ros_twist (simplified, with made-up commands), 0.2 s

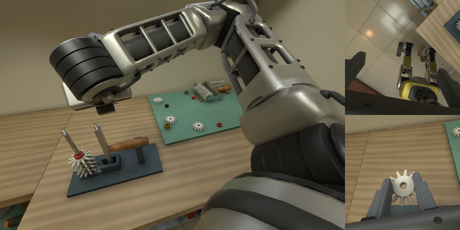R 452 -165 1084, 75 -25 -61, -32 -95 0, 32. L 365 233 1301, 0 0 -100, 0 -100 0, 110. Base. Head -46 37. Camera 101 -62 1271, 56 -57 -60, -72 -70 0

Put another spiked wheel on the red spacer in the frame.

right_twist: {linear: {x: -0.093, y: 0.267, z: 0.013}, angular: {x: 0.03, y: 0.03, z: 0.18}}
right_gripper: {position: 0.025}
left_twist: {linear: {x: 0.000, y: 0.000, z: 0.000}, angular: {x: 0.00, y: 0.00, z: 0.00}}
left_gripper: {position: 0.110}
cmd_vel: {linear: {x: 0.000, y: 0.000}, angular: {z: 0.00}}
head: {pan: 0.00, tilt: 0.00}
